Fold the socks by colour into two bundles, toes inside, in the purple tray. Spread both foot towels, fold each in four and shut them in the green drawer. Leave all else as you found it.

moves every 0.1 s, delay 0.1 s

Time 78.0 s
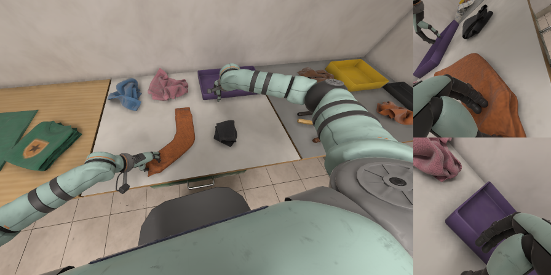C560 R519622387500600500484500599037t512515604i517564606m504564605e584564323 L448639303504600503430505429042t512488605i517433606m504433605e378585235 E485555

Li501500499
hold
L501499500t500495500i500505500m500505500
hold
L502499500
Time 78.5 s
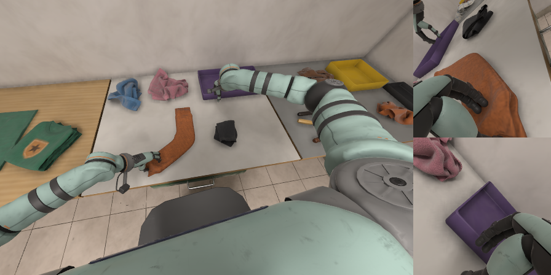C560 R519622387500600500484500599037t512515604i517564606m504564605e584564323 L449639303504600503430505429039t513486604i518435605m504435605e379586235 E485555

L502500501t500496500i500505500m500504500
L502500501t500496500i500505500m500504500
L502499501i500505500m500504500
L502500501t500497500i500506500m500504500
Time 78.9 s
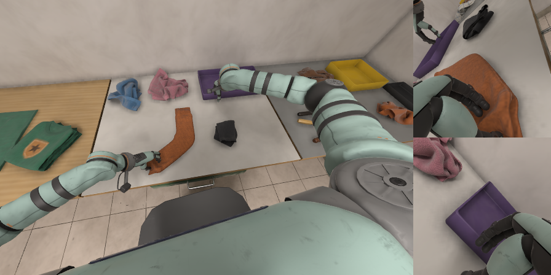C560 R519622387500600500484500599037t512515604i517564606m504564605e584564323 L449639304504600503430505429029t513482604i518440606m504440605e379586236 E485555

L502500502500500501500t500497500i500506499m500504500
L502500502t500496500i500506499m500504500
L503500501t500496500i500506500m500504501
L502500501t500496500m500504500
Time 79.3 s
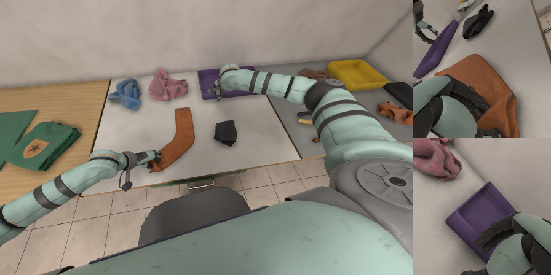C560 R519622387500600500484500599037t512515604i517564606m504564605e584564323 L450639305503600503430505429020t513478604i518446605m504445605e380587237 E485555

L502500501t500496500i500504500m500504500
L502500501499500501500t500496500i500506500m500504500
L502500501t500496500m500504501
L502500501t500496500i500505500m500504501
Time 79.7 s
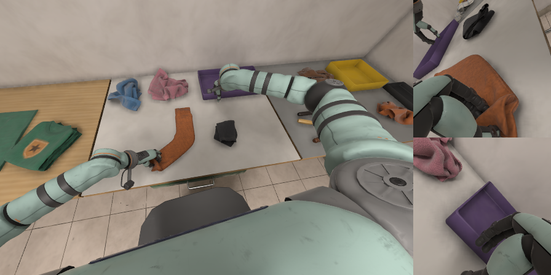C560 R519622387500600500484500599037t512515604i517564606m504564605e584564323 L451639306502600503430504429011t513474604i518451606m504450605e381587239 E485555

Lt500495500i500506500m500504500
L501501500t500495500i500506500m500505500
Lt500495500i500507499m500505500
Lt500494500i500507498m500505500
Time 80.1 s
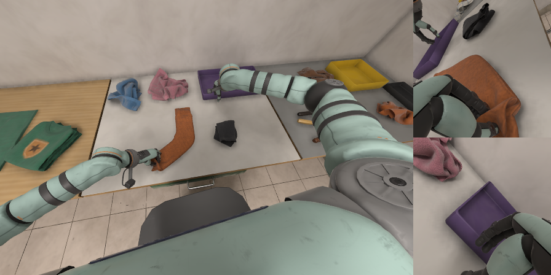C560 R519622387500600500484500599037t512515604i517564606m504564605e584564323 L452639306502600503430504429004t513471605i518456606m504455605e381588239 E485555

Lt500497499m500505500
Li500503499m500506500
Lt501485496i499509497m500504498
Lt503469487i497518491m500508495
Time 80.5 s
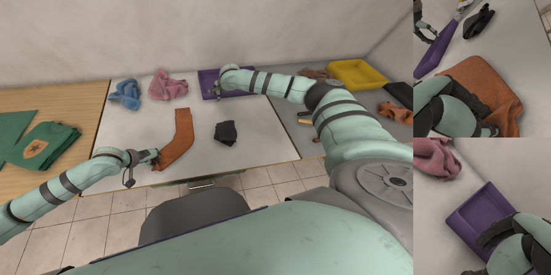C560 R519622387500600500484500599037t512515604i517564606m504564605e584564323 L452639306502600503430504429001t513473606i518458605m504459606e381588239 E485555

L500496500498500501500t506457475i496526484m501511491
L502490502497499503500t507455472i495529482m501513491
L504486505497499504500t507456472
L505484506496499504500
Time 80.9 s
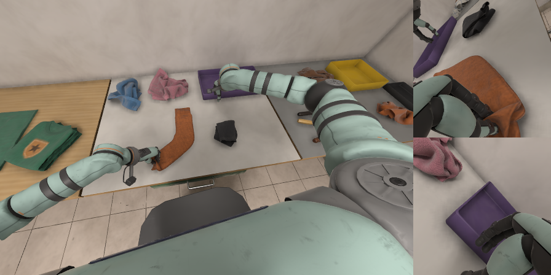C560 R519622387500600500484500599037t512515604i517564606m504564605e585564323 L453636307499600499431498428000t513470605i518458606m504459605e382586244 E485555

L506484507495498504500
L507485508495498504500
L507486509495498505500
L508487511495497505500
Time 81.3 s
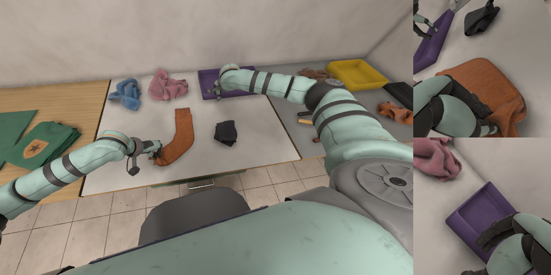C560 R519622387500600500484500599037t512515604i517564606m504564605e584564323 L455630311492599491433488427000t513470605i518458606m504459605e384583254 E485555

L509489512495497504500
L509490512495497504500e513496525
L509491513495496505500
L510492514494496505500
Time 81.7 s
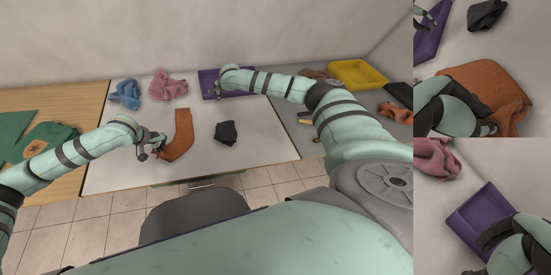C560 R519622387500600500484500599037t512515604i517564606m504564605e584564323 L459626317486597483438478424000t513470605i518458606m504459605e389581266 E485555

L511493515494496505500
L511494516494496505500
L510495515494496505500
L508495513495496504500
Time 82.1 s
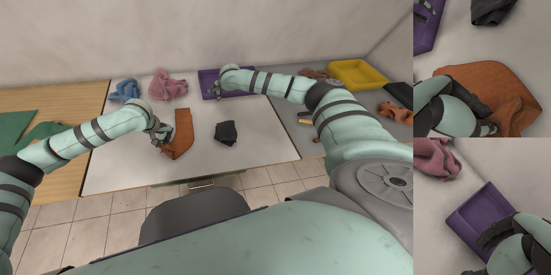C560 R519622387500600500484500599037t512515604i517564606m504564605e584564323 L463624323480594472445465424000t513470605i518458605m504459605e397576277 E485555

L505497507
hold
L500498499500500500500
hold
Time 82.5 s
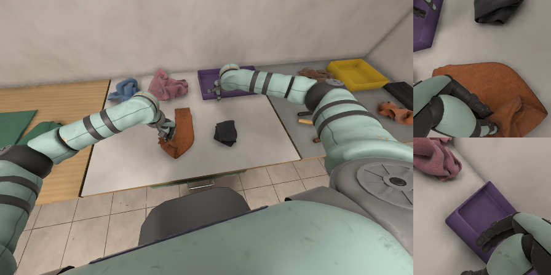C560 R519622387500600500484500599037t512515604i517564606m504564605e584564323 L465623325479593469447462424000t512470605i518458605m504459605e400575280 E485555

hold
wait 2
L499499498
L498499498
hold
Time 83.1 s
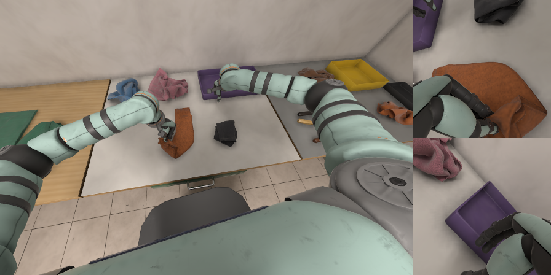C560 R519622387500600500484500599037t512515604i517564606m504564605e584564323 L464623325479593469447462424000t512470605i518458605m504459605e400575280 E485555

hold
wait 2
L503500504498499501500
L507502510497498502500
L509502513496497503500
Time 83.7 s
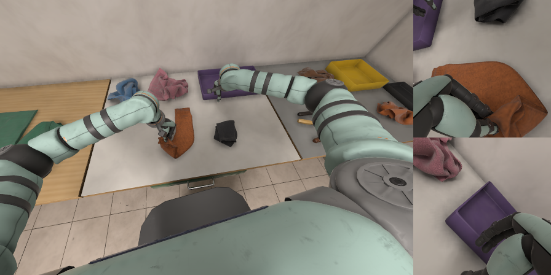C560 R519622387500600500484500599037t512515604i517564606m504564605e585564323 L465624327478592467449460424000t512470605i518458605m504459605e403575283 E485555

L510502514495496503500
L511503515495496503500
L510504516496496503500
L510504516496497503500
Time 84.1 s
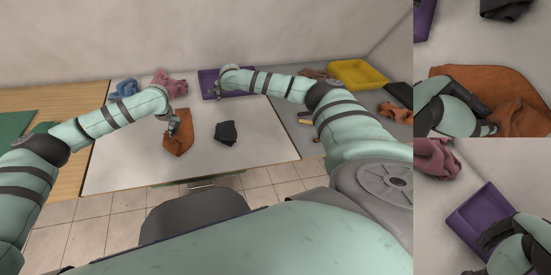C560 R519622387500600500484500599037t512515604i517564606m504564605e584564323 L470626333476588459455452425000t512470605i518458605m504459605e413573289 E485555

L509504514496497503500
L509507513496497503500
L509509514496497502500
L508510513496496502500
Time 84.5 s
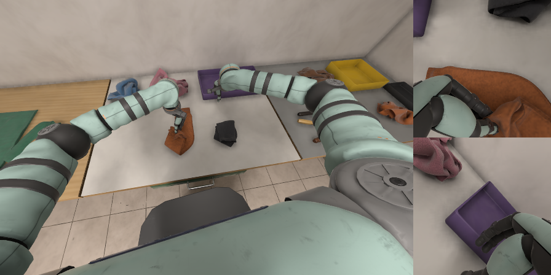C560 R519622387500600500484500599037t512515604i517564606m504564605e584564323 L474629340474583451461444427000t512470605i518458605m504459605e425572294 E485555

L508511512497497502500
L507511511497497502500
L505509508498497502500
L503504504499499501500
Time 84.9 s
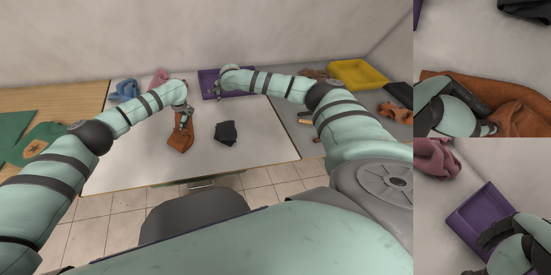C560 R519622387500600500484500599037t512515604i517564606m504564605e584564323 L477634346474579444467439428000t512470605i518458605m504459605e438572296 E485555

hold
hold
hold
L499499498
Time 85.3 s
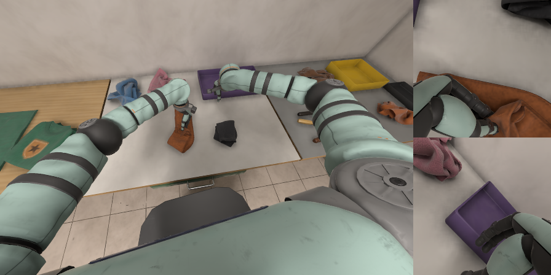C560 R519622387500600500484500599037t512515604i517564606m504564605e584564323 L478635347474579444467438429000t512470605i518458605m504459605e439572296 E485555

hold
hold
L499498497
hold
hold
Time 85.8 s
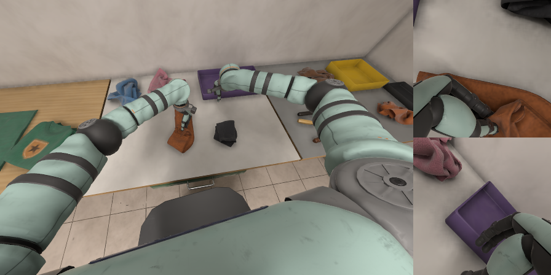C560 R519622387500600500484500599037t512515604i517564606m504564605e584564323 L478635346474579444467438429000t512470605i518458605m504459605e438572296 E485555

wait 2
Lt507457473m500513492
Lt505467482i497520489m500506495
L499498499t501491495i499497499m499491499
Lt500512499i500482500m499484500
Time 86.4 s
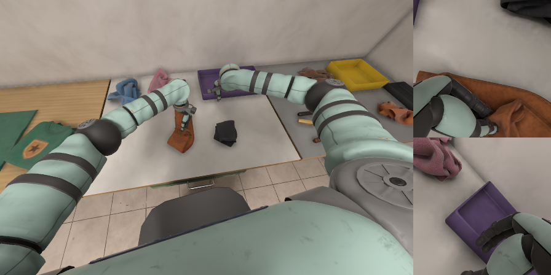C560 R519622387500600500484500599037t512515604i517564606m504564605e584564323 L478635346474579444467438429000t512469605i518457606m504456605e438572296 E485555

Lt500517499i499479500m499481500
L500498498t501520500i499479498m500483500
Lt500510500i500491499m500491500
Li500498500m500497501
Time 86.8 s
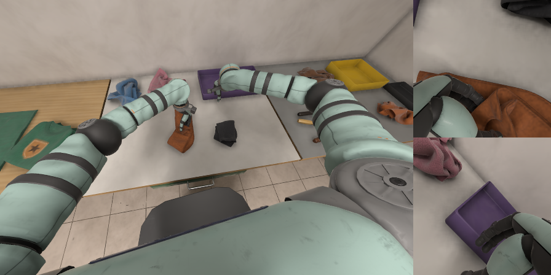C560 R519622387500600500484500599037t512515604i517564606m504564605e584564323 L478635346474579444467438429037t513486604i517435604m503436604e439572296 E485555

Lt500499501
L499498499
L499497499
hold
L500497499
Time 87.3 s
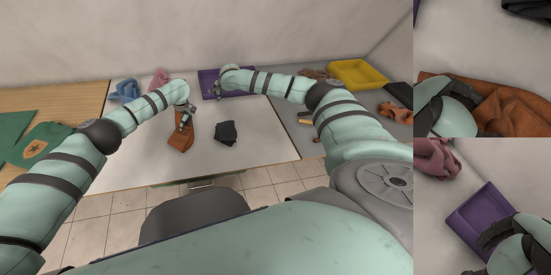C560 R519622387500600500484500599037t512515604i517564606m504564605e584564323 L478635347474579444467438429036t513485605i517436605m503436606e439572296 E485555

L500497499
L500497499
L500496499
L499496499
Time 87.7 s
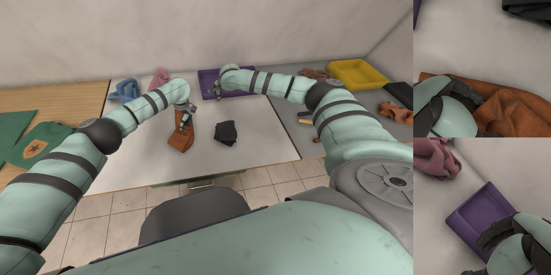C560 R519622387500600500484500599037t512515604i517564606m504564605e584564323 L478634347474579444467438429036t513485605i517436605m503436606e439571296 E485555

L499496500
L500495500
L500492501501500500500
L500488503502500499500
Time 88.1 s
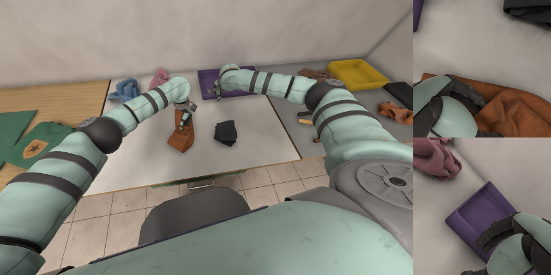C560 R519622387500600500484500599037t512515604i517564606m504564605e584564323 L479632348474579444467438428036t513485605i517436605m503436606e439570296 E485555

L501485504503500499500
L501483505503500499500
L501483505503500498500
L501484504503500498500
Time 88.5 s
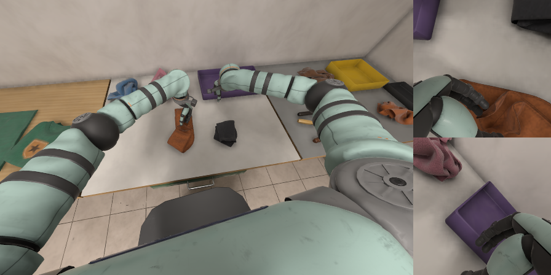C560 R519622387500600500484500599037t512515604i517564606m504564605e584564323 L479626351476582448466442426036t513485605i517436605m503436606e438568297 E485555

L500489502
hold
hold
hold
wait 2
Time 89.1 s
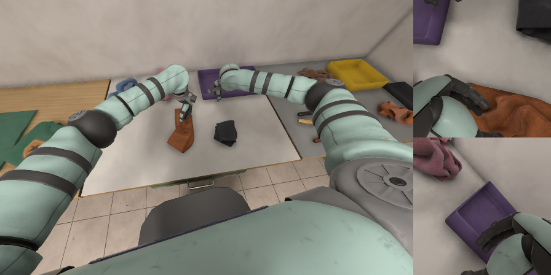C560 R519622387500600500484500599037t512515604i517564606m504564605e584564323 L480624352476583449465444425036t513485605i517436605m503436606e437566298 E485555

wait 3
R497498498t500501500i500499500m500499500 L485494492505502498500t500503500i500497500m500497500
R495498498t501506499i500495499m500498499 L471489485509505496500t500508500i500492500m500492500
R492498497t500501500i500499500m500498500 L461487481510508494500t500514500i500487500m500487500
R492498497m500499500 L457487479511509494500t500517500i500483500m500483500
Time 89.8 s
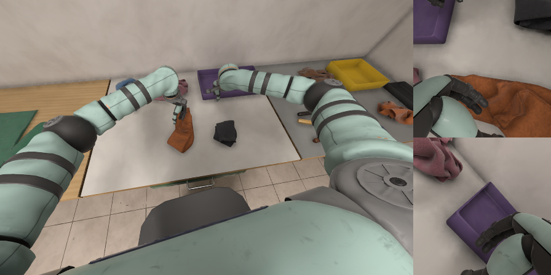C560 R517622386500600500484500599031t513518604i517561605m504563605e583564323 L469621347478589460457454422049t513491605i518429606m503430606e418569293 E485555

R492498497 L458488478511509493500t500515500i500485500m500485500
R490498497 L460490478510509493500t500510499
R484499496 L462492478508510494500m500496499
R476501495 L464495478507511494500
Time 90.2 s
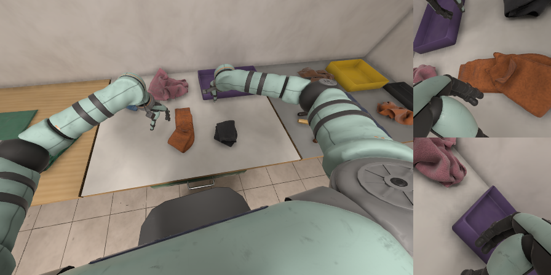C560 R512622386500600500484500599034t513516604i517562605m504562605e580565324 L452617339483596478442472424079t513506604i518414605m503415606e395572278 E485555

R467502493 L465496478507511494500
R459503491 L465497478506511494500
R454505489 L467497479505511494500
R453507489499500500500e456505502 L469497480505511494500e482504465
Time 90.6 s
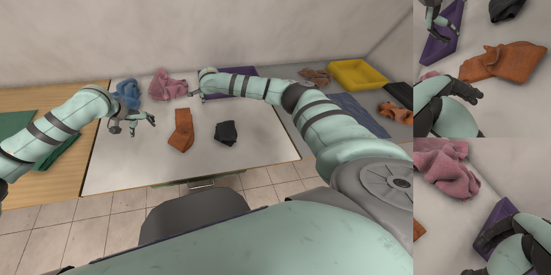C560 R495625383500600500484500599034t513516604i517563605m504562605e566568326 L437616330489599490428485432079t513507604i518414605m503415605e382574261 E485555

R457508491 L470498483505512495500
R463510492 L472499488504512495500
R470518493499499500500 L475498492504511494500
R478523495498499500500 L479498495504510495500
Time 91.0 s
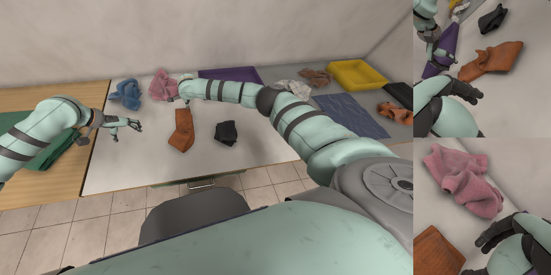C560 R478631380501600497484503599034t513516604i517563605m504562605e548571325 L425616325497600499416497446079t513507604i518414605m503415605e377575248 E485555

R489515497499500500500 L489499497502507497500
R498504498
L501498499
hold
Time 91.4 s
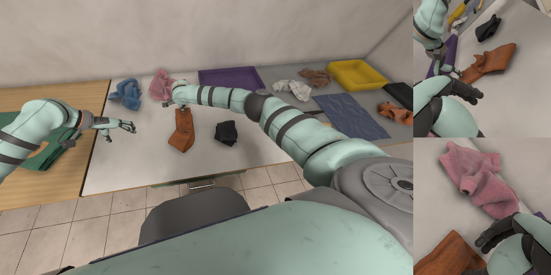C560 R475635379501600496484504599034t513516604i517563605m504562605e544573324 L422616325500600500413501451079t513507604i518414605m503415605e377575247 E485555

hold
hold
L502499500
hold
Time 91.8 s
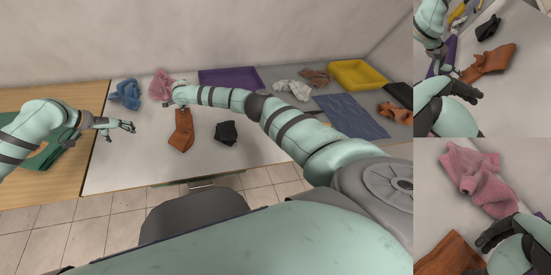C560 R475635379501600497484504599034t513516604i517563605m504562605e544573324 L422616325500600500413500451079t513507604i518414605m503415605e377575247 E485555

hold
hold
R501501499
R501504500
R501505499
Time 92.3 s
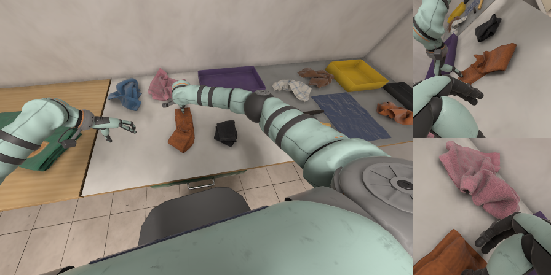C560 R475637379501600496483504599034t513516604i517563605m504562605e543574323 L422616325500600500413500451079t513507604i518414605m503415605e377575247 E485555

R502505499
R502505500
R501504499
R501501499
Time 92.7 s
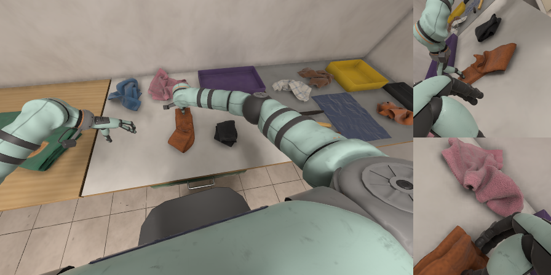C560 R475639379501600497483503599033t512516604i517562605m504562605e542575323 L422616325500600500413500451079t513507604i518414605m503415605e377575247 E485555

hold
hold
R501500498t500502500i500497500m500498500
Rt500505500i500494500m500496500
R502500497
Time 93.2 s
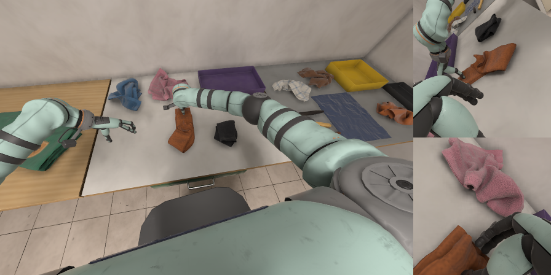C560 R475639379501600497483503599032t512517604i517561605m504561605e542575323 L422616325500600500413500451079t513507604i518414605m503415605e377575247 E485555

R502500497t500504500i500494500m500496500
R502500497t500504500i500494500m500496501
R502500497t500504500i500494500m500496501
R502500497t500504500i500494500m500496500
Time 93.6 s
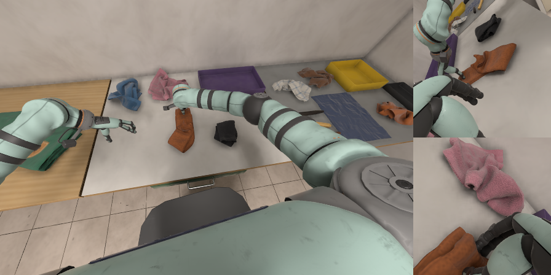C560 R475639378501600497484503599022t512521604i517554606m504556605e543575323 L422616325500600500413500451079t513507604i518414605m503415605e377575247 E485555

R502501497t500505500i500494500m500495500
R502501497i500494500m500495500
R502501496t500505500i500493499m500495500
Rt500505500i500493499m500495500
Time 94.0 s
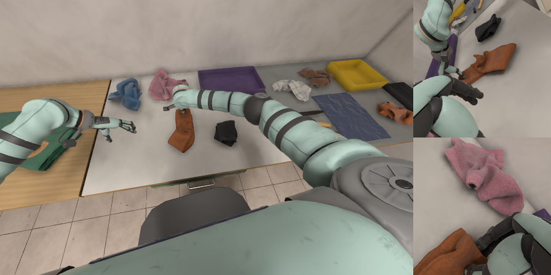C560 R475639377501600497483503599012t512524605i517548606m504551605e544576323 L422616325500600500413500451079t513507604i518414605m503415605e377575247 E485555

R502501497t500505500i500493499m500495500
R502501497t501506500m500495500
Rt501506500i500494499m500495500
R502501498t500507499m500494499
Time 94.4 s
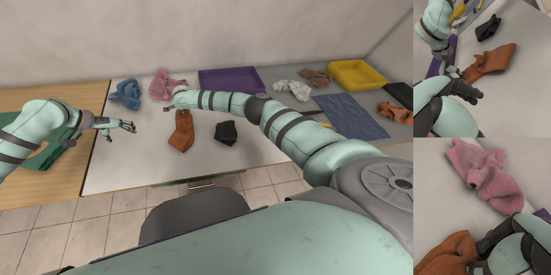C560 R475639377501600497484503599004t512528605i518543606m504546606e544576323 L422616325500600500413500451079t513507604i518414605m503415605e377575247 E485555

Rt500502499i500498499m500493499
Rm500493499
Rt501512497i499494498m500496498
Rt503528488i498484492m501492494
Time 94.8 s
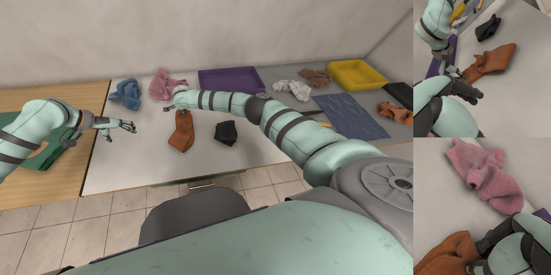C560 R475639377501600497484503599003t512527605i518543606m503542607e544576323 L422616325500600500413500451079t513507604i518414605m503415605e377575247 E485555

Rt506541478i497475486m501488491
R502499497501500500500t507543473i497473483m501485490
R502494496503500501500
R501488494505500501500i497472483
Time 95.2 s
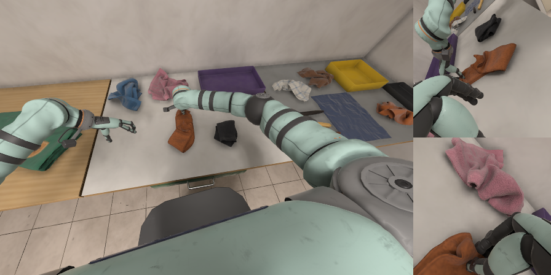C560 R475639376501600498484502599000t513531605i518543606m504544606e546576323 L422616325500600500413500451079t513507604i518414605m503415605e377575247 E485555

R502484493506500501500e509494504
R502482491506500501500
R502482490505500501500
R502483489505500501500i496471482
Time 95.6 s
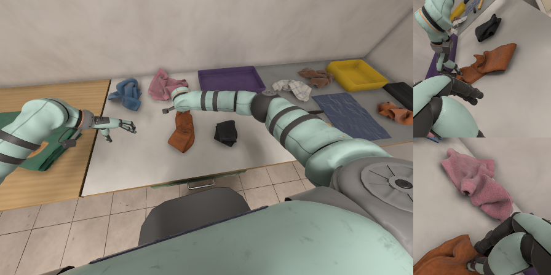C560 R475632373499600507483493598000t513531605i518543606m503543606e551574325 L422616325500600500413500451079t513507604i518414605m503415605e377575247 E485555

R502484488505499501500
R502484486505499501500
R502485485505499501500
R502488484505499501500m501484490
